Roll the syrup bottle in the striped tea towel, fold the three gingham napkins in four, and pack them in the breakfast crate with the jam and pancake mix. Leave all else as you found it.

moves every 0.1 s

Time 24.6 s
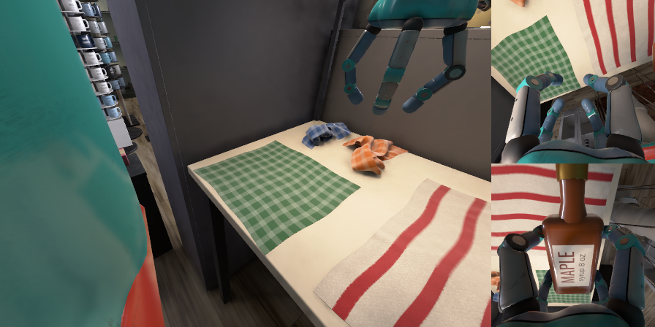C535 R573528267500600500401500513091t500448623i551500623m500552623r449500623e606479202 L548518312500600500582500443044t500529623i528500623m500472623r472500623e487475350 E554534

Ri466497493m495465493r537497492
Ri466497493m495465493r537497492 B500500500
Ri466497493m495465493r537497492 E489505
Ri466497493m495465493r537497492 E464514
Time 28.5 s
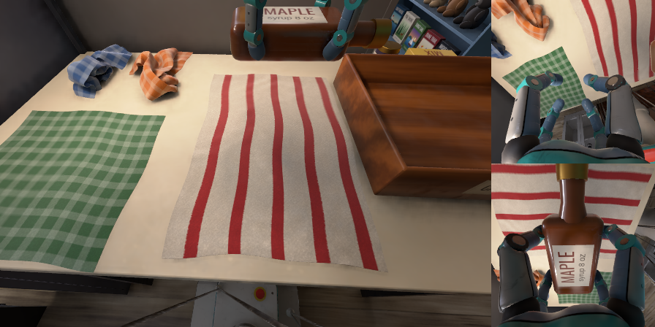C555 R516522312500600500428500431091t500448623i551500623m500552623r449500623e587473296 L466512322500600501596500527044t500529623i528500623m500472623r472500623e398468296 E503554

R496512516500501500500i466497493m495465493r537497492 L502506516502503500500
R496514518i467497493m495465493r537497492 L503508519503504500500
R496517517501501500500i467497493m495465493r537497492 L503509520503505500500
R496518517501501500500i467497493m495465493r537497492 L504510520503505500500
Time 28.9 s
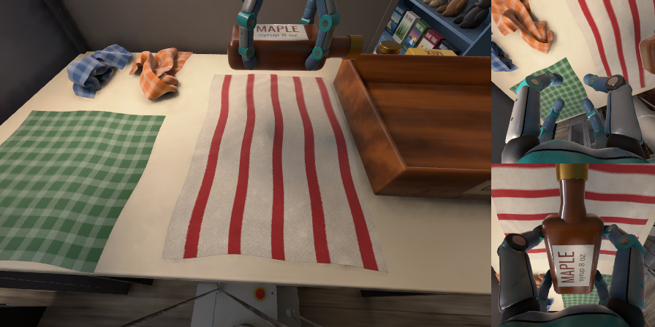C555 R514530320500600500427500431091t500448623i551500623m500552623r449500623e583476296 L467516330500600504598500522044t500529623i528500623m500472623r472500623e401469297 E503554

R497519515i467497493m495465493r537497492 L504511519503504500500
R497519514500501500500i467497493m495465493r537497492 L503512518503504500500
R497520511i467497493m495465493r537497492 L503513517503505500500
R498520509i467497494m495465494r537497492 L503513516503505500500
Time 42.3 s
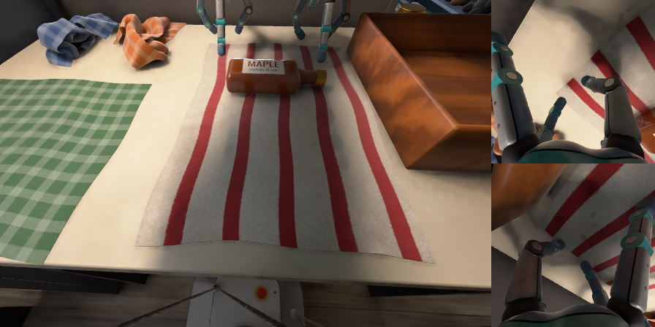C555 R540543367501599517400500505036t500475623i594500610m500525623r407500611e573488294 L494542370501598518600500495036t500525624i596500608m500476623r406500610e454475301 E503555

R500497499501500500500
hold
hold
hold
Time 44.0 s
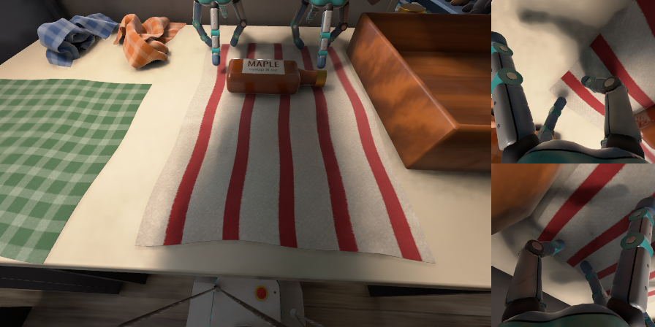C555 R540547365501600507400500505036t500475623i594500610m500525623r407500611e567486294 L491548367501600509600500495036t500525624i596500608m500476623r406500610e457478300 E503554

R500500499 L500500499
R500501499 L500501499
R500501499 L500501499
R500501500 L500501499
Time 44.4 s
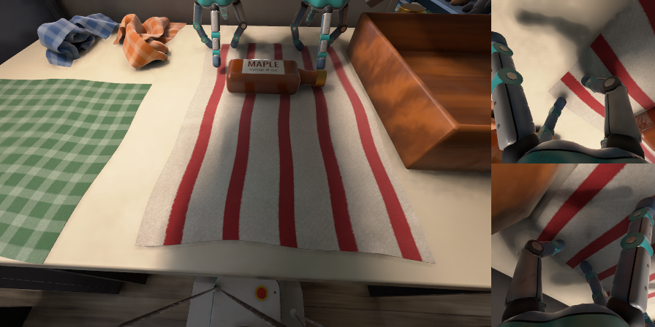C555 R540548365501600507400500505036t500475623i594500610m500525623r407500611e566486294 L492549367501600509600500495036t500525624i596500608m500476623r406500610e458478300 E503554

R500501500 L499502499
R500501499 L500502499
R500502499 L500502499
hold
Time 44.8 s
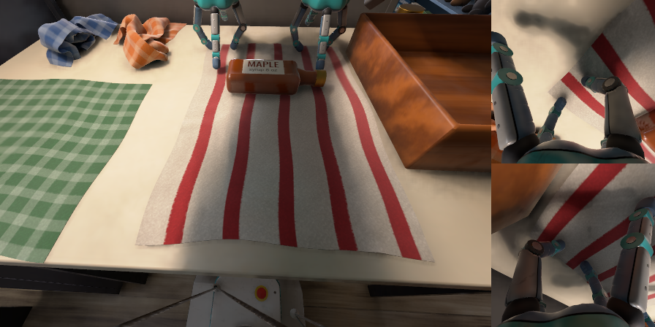C555 R540548366501600508400500505036t500475623i594500610m500525623r407500611e565486294 L491549367501600509600500495035t500525623i596500608m500476623r406500610e461479299 E503554

R500502499
Lm500499501
Lm500498501
hold
Rt500504500m500497501 Lt500495500m500503501r498500498
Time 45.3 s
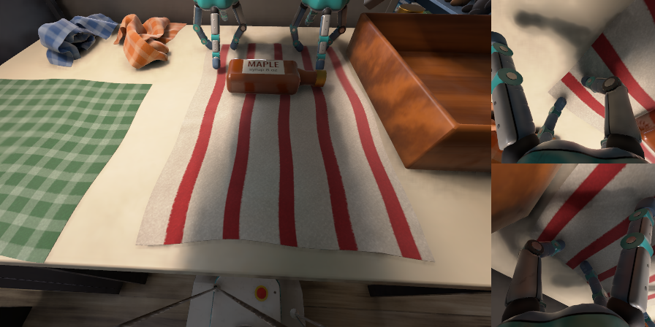C555 R540548366501600508400501505036t500475623i594500610m500524623r407500611e565485294 L491549367501600509600500495035t500525623i596500608m500476623r406500610e461479299 E503554

Rt500505500m500496501 Lt500494500m500504501
Rt500505500
Rt500505500m500495500 L500502499t500494499m500505500
Rt500505500m500494500 Lt500494499m500505500
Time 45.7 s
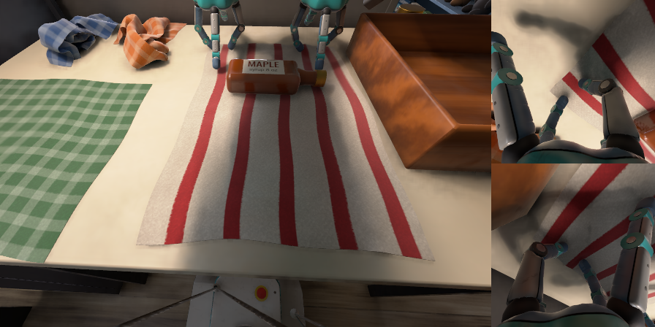C555 R539548366500600508400500504027t500481623i594500610m500521623r407500611e565485294 L491549367501600509600500495024t500519623i596500608m500481623r406500611e461479299 E503554

Rt500505500
Rt500505500m500499500 L500501498t500495500m500504501
Rt500505500 Lt500495500m500503501
Rt500505500 L500502499t500495500m500504501
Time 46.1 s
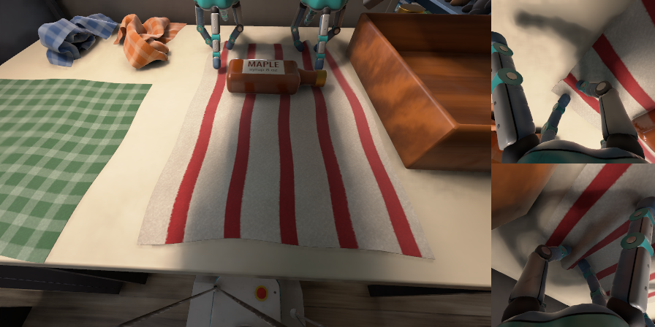C555 R539548366500600508400500504020t500487623i595500610m500520623r407500611e565485294 L492549367501600509600500495016t500515624i596500608m500485623r406500611e460479299 E503554

Rt500505500 Lt500494499m500505500
Rt500505500 L499502499t500499499m500505500
Rt500505500 Lm500505500
Rt500505500 Lm500505500
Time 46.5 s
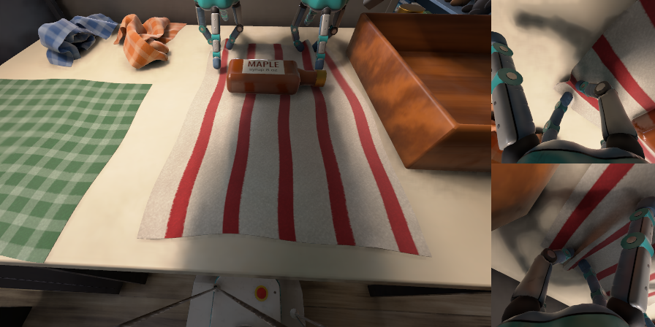C555 R540548366500600508400500504014t500493623i595500610m500521623r407500611e565485294 L492549367501600509600500495010t500515624i596500608m500491623r406500611e461479299 E503554

Rt500505500 Lm500505500
Rt500505500 Lm500505500
Rt500505500 Lm500505501
Rt500504497i501500499m500493497 Lm500506503
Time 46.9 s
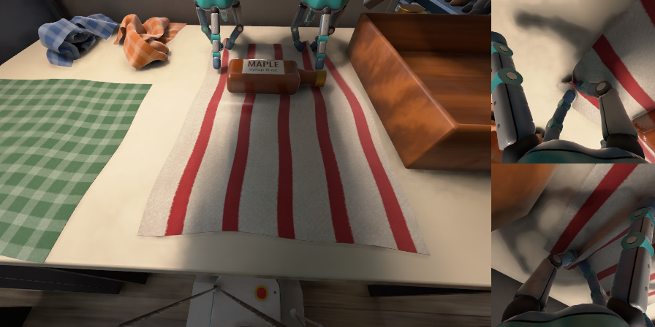C555 R540548366500600508400500504009t500499624i595500610m500521624r407500611e565485294 L491549367501600509600500495004t500515623i596500608m500497623r406500611e461479299 E503554

Rt500512491i499500501m500480490r499500499 Lm500505502
Rt500518485i496500503m500469482r502500501 Lt500494498m500507498
Rt500517486i494500505m500471481r504500503 Lt500486493i497500502m500515487r501500500
R501501499t500516487i494500505m500472482r505500504 Lt500479487i495500504m500524476r503500502
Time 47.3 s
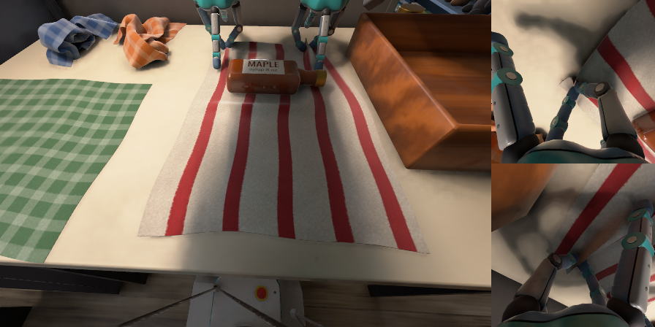C555 R540549366500600508400500504000t500503620i591500613m500516621r412500615e565486294 L492549367501600509600499495000t500511622i595500610m500504622r407500612e461479299 E503554

R502502499i495500504r503500502 Lt500479486i495500505m500526475r505500504
Ri495500503r502500501 Li495500504m500526477r504500503
Li495500504r503500502
R500499500500500500500r503500502 L500499500500500500500i493500505
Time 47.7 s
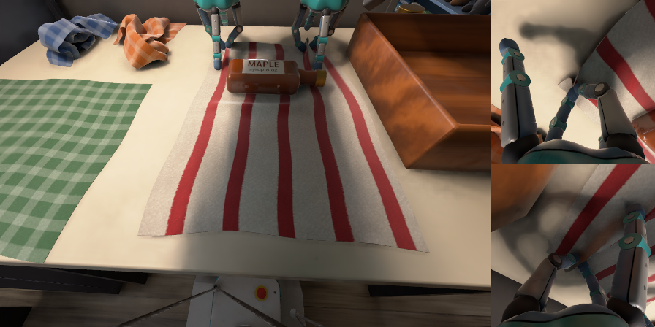C555 R540549366500600508400500504000t500503620i586500616m500516621r415500617e565486294 L492550367501600509600499495000t500511622i587500616m500503622r413500616e461479299 E503554

Ri495500503r504500503 Lr502500501
Ri494500503
Ri494500503r501500501 Lr501500501
Ri494500503r498500499
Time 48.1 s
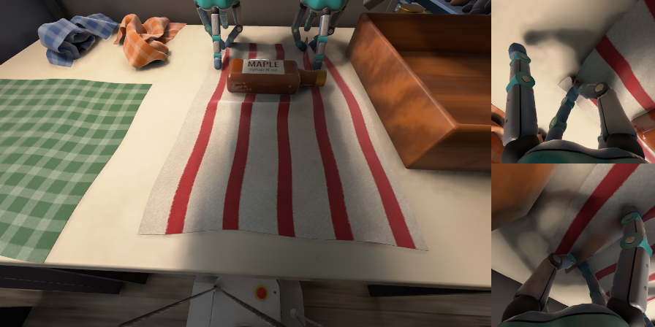C555 R539549366500600507400500504000t500503620i583500618m500516621r418500619e565485294 L492549367501600509600499495000t500510622i582500619m500503622r415500617e461479299 E503554

Ri494500503
Lt500498502i514500489m500499503r489500491
R500498499 L500498500t500498501
R500496499 L500496499500500500500t500497501
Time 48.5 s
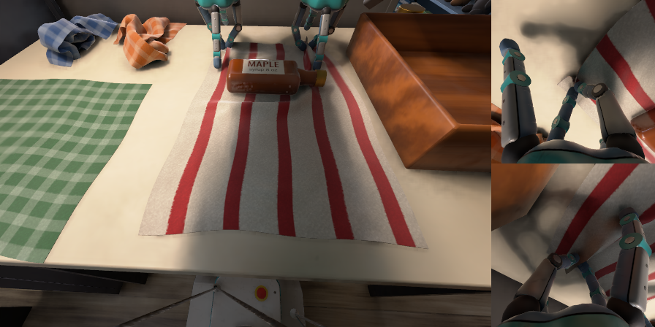C555 R539548365500600507400500504000t500503620i580500620m500516621r416500618e565485294 L492549367501600509600499495000t500512624i590500614m500501625r408500612e461479299 E503554

R500493500500500500500i495500502 L500493499499500501500t500493499e503497499
R500489499499500500500i496500502 L500489498498500501500t500492499e506494498
R500486498499500500500 L502486497t500491498e502494502
R500486497499501500500 L501486497498500500500t500490497e497493502
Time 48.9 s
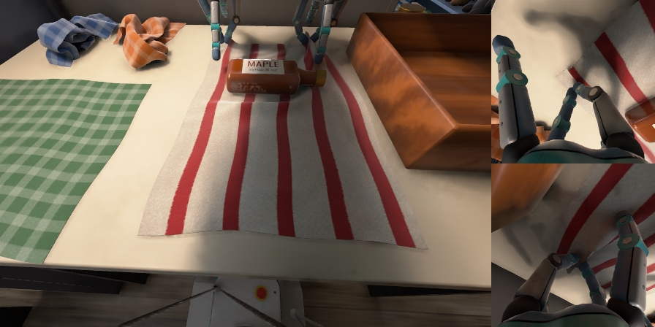C555 R539544365500600506400500505000t500503620i576500621m500516621r416500618e566484295 L492545367500600506600500495000t500509626i592500612m500499626r406500610e462477299 E503554

R498486497 L501487497t500490497e490494505
R499487495499500500500 L500486496t500486492i503500498m500516491r499500499e479493509
R499487494 L500486494499500500500t500478486i501500500m500530480r502500501e476493509
R499488493499500500500 L499487493t500496498m500501499
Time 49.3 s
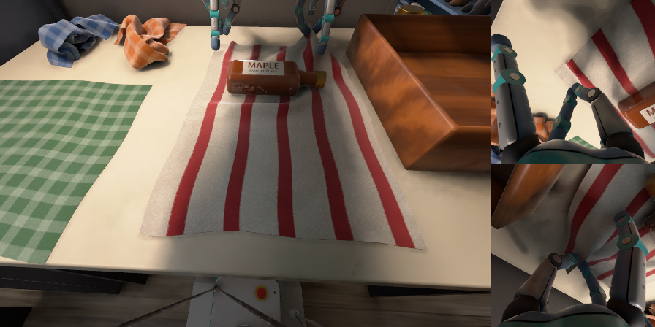C555 R539539363500600505400500505000t500503620i575500622m500516621r416500618e569484295 L492540365500600505600500495000t500507626i594500611m500500625r408500612e455473302 E503554

R500491493 L500490493t500496498i500500499m500497498r499500499
R500491495499500500500 L500491495t500497498i502500498r496500497
R500495496 L499495496m500498497r494500495
Lt500497498i504500496m500501497
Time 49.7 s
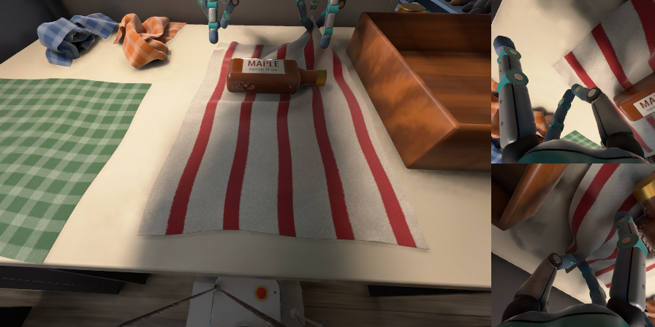C555 R539537362500600504400500505000t500503620i575500622m500516621r416500618e572485295 L492537363500600504600500495000t500506624i592500612m500494625r406500611e449471303 E503554

Lt500496497m500504496
Lt500496498i503500497m500506497r500500499
R499498498 Lt500496498i502500498m500507496r501500501
Lt500496498i501500499r503500502
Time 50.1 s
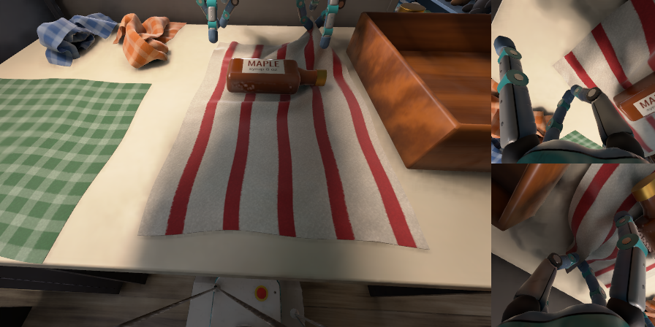C555 R539537361500600504400500505000t500503620i575500622m500516621r416500618e572485295 L492537363500600504600500495000t500504624i591500613m500494624r405500610e449471303 E503554

Li501500500r505500504
hold
Li501500499r505500504
Li499500500r504500503
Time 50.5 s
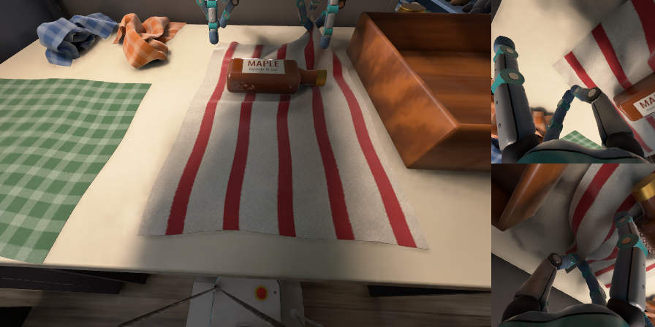C555 R539537361500600503400500505000t500503620i575500622m500516621r416500618e572485295 L492537363500600504600500495000t500504623i591500613m500495624r411500614e449471303 E503554

Lt500497498i497500502
Li496500503m500506496r502500501
hold
hold
Lt500497498
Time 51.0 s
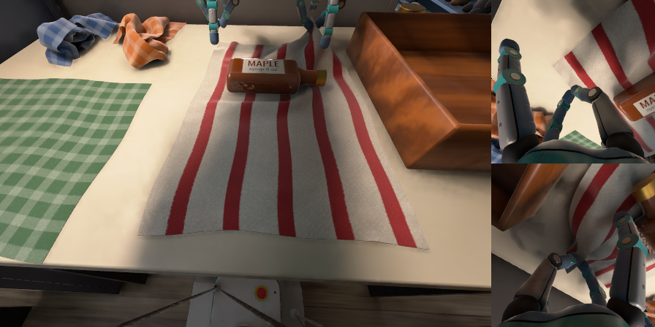C555 R539537361500600503400500505000t500503620i575500622m500516621r416500618e572485295 L492537363500600504600500495000t500504623i587500616m500494623r413500616e449471303 E503554

hold
hold
Lm500505497
Lt500498498
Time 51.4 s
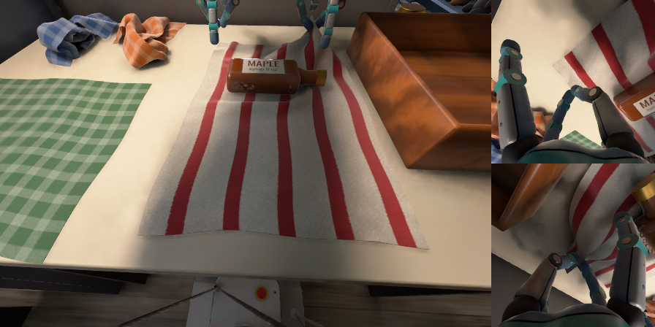C555 R539537361500600503400500505000t500503620i575500622m500516621r416500618e572485295 L492537363500600504600500495000t500504623i587500616m500495623r413500616e449471303 E503554

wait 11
Lt500498499
hold
Lm500504498
Lm500504497
hold
hold
Lm500504498
hold
hold
Lm500504498
Lt500507503i498500501m500495502r502500502
Lt500527508i494500504m500472508r506500504
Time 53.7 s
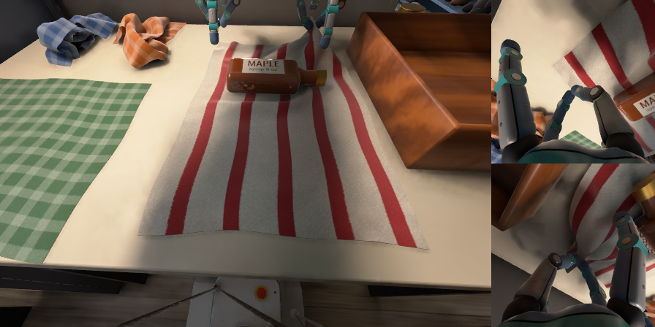C555 R539537361500600503400500505000t500503620i575500622m500516621r416500618e572485295 L492537363500600504600500495000t500506623i587500616m500494623r413500616e449471303 E503554

Lt500550506i489500506m500453507r511500506
Lt500559499i488500506m500441500r512500506
Lt500544494r509500504
Lm500473494
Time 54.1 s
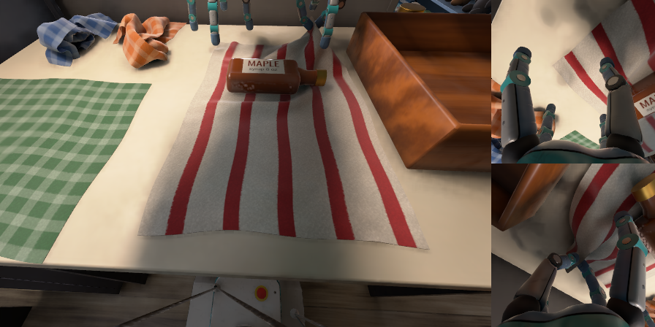C555 R539537361500600503400500505000t500503620i575500622m500516621r416500618e572485295 L492537363500600504600500495111t500564627i575500622m500440629r425500622e449471303 E503554

Lt500510496m500485495
hold
Lt500499499i497500500m500499498r504500500
L501498498500498500500t500489500i488500501m500511499r512500501
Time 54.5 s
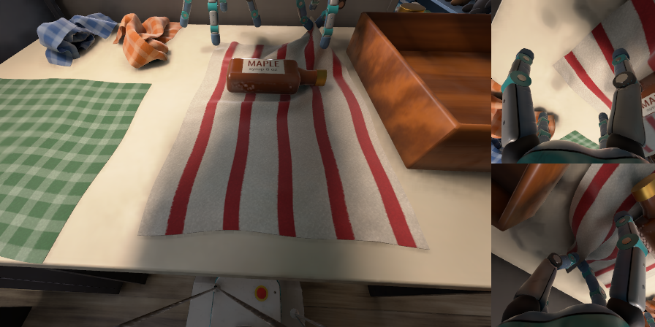C555 R539537361500600503400500505000t500503620i575500622m500516621r416500618e572485295 L492537363500600504600500495126t500573623i573500623m500427624r428500623e449471303 E503554

L501498498500497500500t500488500i488500500m500512499r513500500
L501499499500495500500t500490500i489500500r512500500
L502500499500492500500t500492499i490500499m500508498r510500499
L503500499500489500500t500494500i489500500m500510500r511500500
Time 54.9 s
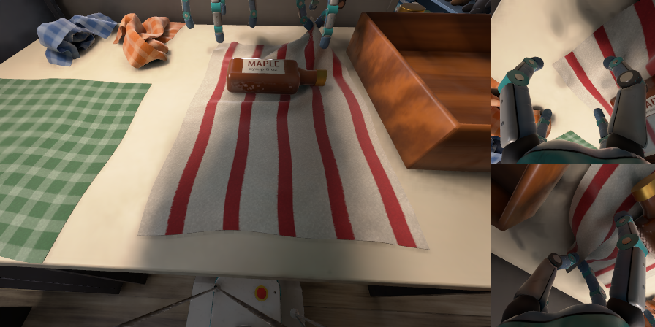C555 R539537361500600503400500505000t500503620i575500622m500516621r416500618e572485295 L493538363500600504600500503107t500560624i559500623m500440623r442500623e450471303 E503554

L503500498500488499500t500494500i489500500m500511500r512500500
L502501498500487499500t500494500i488500500m500512500r512500500
L502502498500487500500t500493500i488500500m500512500r512500500
L503502498500487500500t500492500i488500500m500512500r512500500
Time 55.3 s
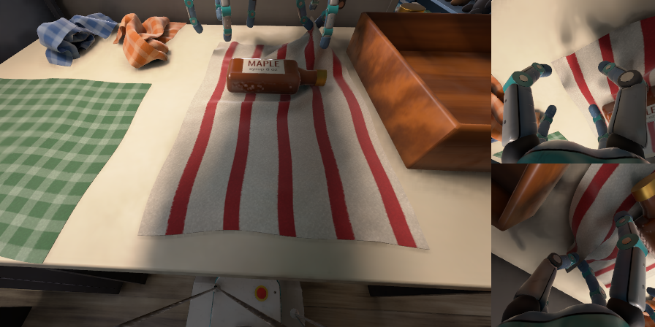C555 R539537361500600503400500505000t500503620i575500622m500516621r416500618e572485295 L494539363500600504598499522085t500552623i545500623m500453623r456500623e451472303 E503554

L503502498500487499500t500492500i494500500m500511500r505500500
L502502498500487499500t500492500i495500500m500505500r505500500
L502502498500487500500t500492500i496500500m500505500
L503503498500487500500t500499500i497500500
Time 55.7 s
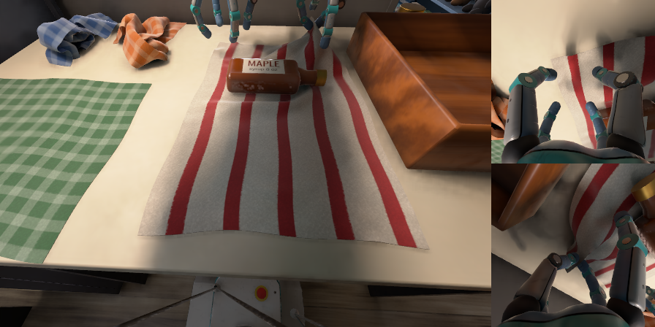C555 R539537361500600503400500505000t500503620i575500622m500516621r416500618e572485295 L495540362500600504591498540067t500543623i538500623m500462623r463500623e453473302 E503554

L503503497500487499500t500492499i486500497m500514497r514500497
L502504497500487499500t500495500i499500500m500501500r501500500
L502504498500488500500
L502505497500489500500t500498500
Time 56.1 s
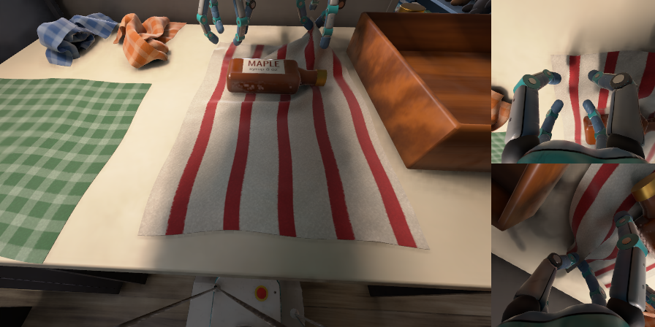C555 R539537361500600503400500505000t500503620i575500622m500516621r416500618e572485295 L496543362500600504582498557056t500537623i533500623m500467623r467500623e454474302 E503554

L502504497500490500500
L500503498500492500500
L501501498500495499500
L501500499500497499500
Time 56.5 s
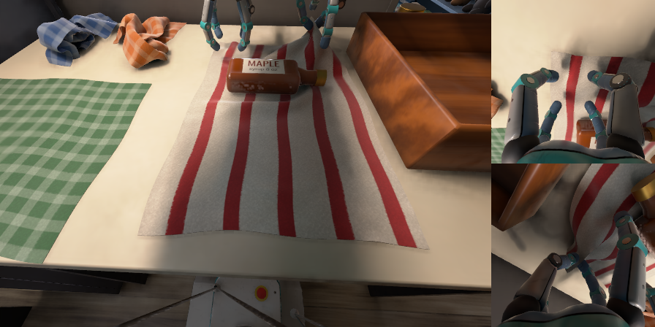C555 R539537361500600503400500505000t500503620i575500622m500516621r416500618e572485295 L497544361500600504575497566058t500536623i536500623m500465623r465500623e454475301 E503554

hold
hold
L500500499
L500503499
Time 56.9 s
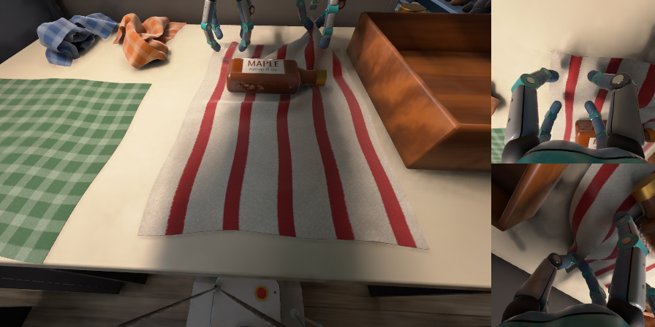C555 R539537361500600504400500505000t500503620i575500622m500516621r416500618e572485295 L497545361500600504574497567058t500536623i536500623m500465623r465500623e455476301 E503554

L500505499
L500505499
L500504499
L500503499
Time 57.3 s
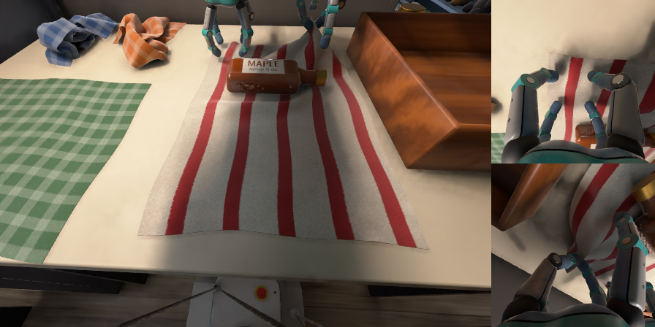C555 R539537361500600503400500505000t500503620i575500622m500516621r416500618e572485295 L497548361500600504574497567058t500536623i536500623m500465623r465500623e457477300 E503554

hold
hold
hold
L500499499
L500500499
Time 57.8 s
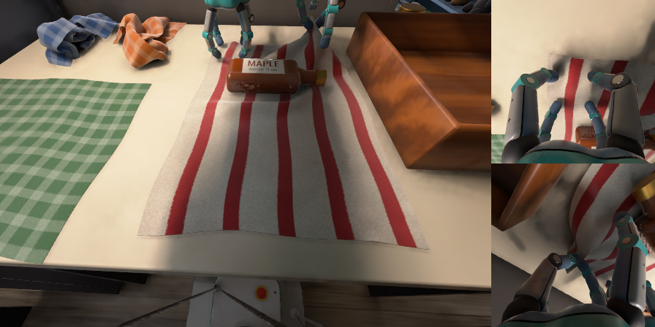C555 R539537361500600504400500505000t500503620i575500622m500516621r416500618e572485295 L497548361500600504574497567058t500536623i536500623m500465623r465500623e457478300 E503554

L500502499
L500502499
L500502499
L500503499
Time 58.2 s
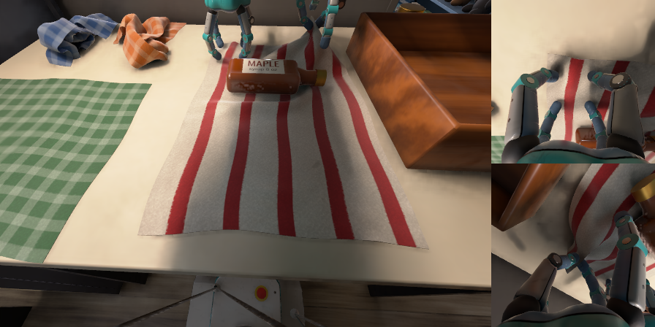C555 R539537362500600504400500505000t500503620i575500622m500516621r416500618e572485295 L497549361500600504574497567058t500536623i536500623m500465623r465500623e459478300 E503554

hold
R500499500
L500502499m500499501
hold
hold
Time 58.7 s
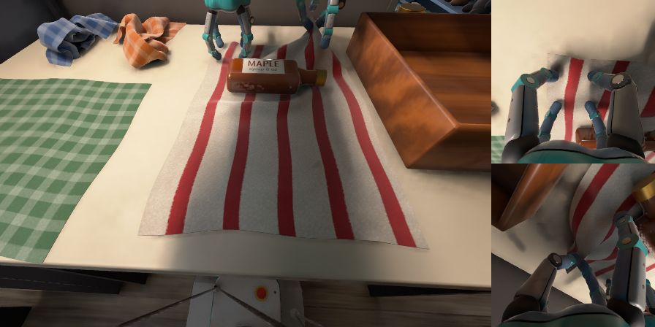C555 R539537362500600504400500505000t500503620i575500622m500516621r416500618e572485295 L497549361500600504574498567057t500536623i536500623m500465623r465500623e459478300 E503554

Lt500495500i495500500m500504501r505500500
hold
Lt500495500i495500500m500504500r505500500
Lt500495500i495500500m500505500r505500500
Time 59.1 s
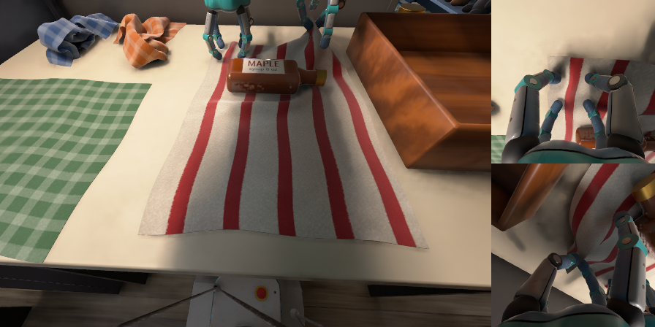C555 R539537362500600504400500505000t500503620i575500622m500516621r416500618e572485295 L497549361500600504574498567050t500531623i531500623m500467623r469500623e459478300 E503554

Lt500495500i495500500r505500500
Lt500495500i495500500m500504501r505500500
Lt500495500i494500500m500504501r505500500
L500503500t500495500i494500500m500504501r505500500
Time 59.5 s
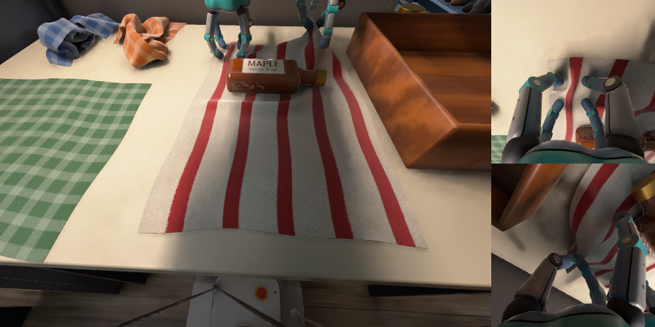C555 R539537362500600504400500505000t500503620i575500622m500516621r416500618e572485295 L497549361500600504574498567040t500525623i525500623m500471623r473500623e459478300 E503554

Lt500495500i494500500m500504500r505500500
L500502500t500495500i494500500m500504500r505500500
Lt500495500i494500500m500504500r505500500
Lt500495500i494500500m500504501r505500500
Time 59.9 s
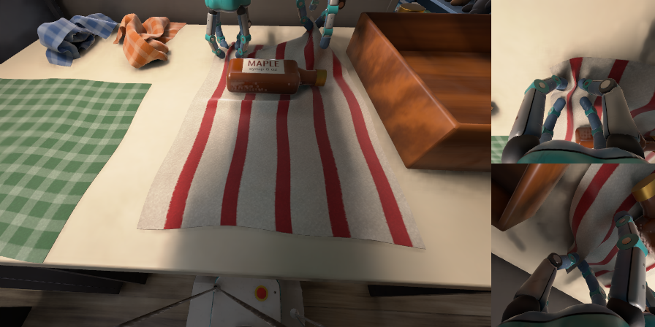C555 R539537362500600504400500505000t500503620i575500622m500516621r416500618e572485295 L497549361500600504574497567030t500519623i519500624m500475623r477500623e459478300 E503554

Lt500495500i494500500m500504501r505500500
L499503500t500495500i494500500m500504501r506500500
L499503500t500495500i494500500m500505500r506500500
Lt500495500i494500499m500505500r506500499
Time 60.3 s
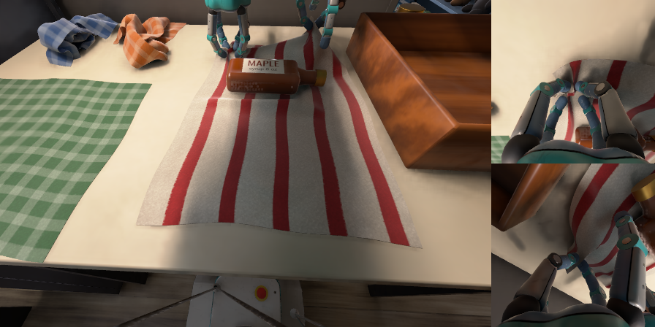C555 R539537362500600504400500505000t500503620i575500622m500516621r416500618e572485295 L497549361500600504574497567020t500513623i513500624m500479623r480500624e459478300 E503554

L499502500t500495500i494500499m500505500r507500499
Lt500495500i494500499m500505500r501500499
Lt500495500i495500500m500505500
L499503500t500494500i494500500m500505500
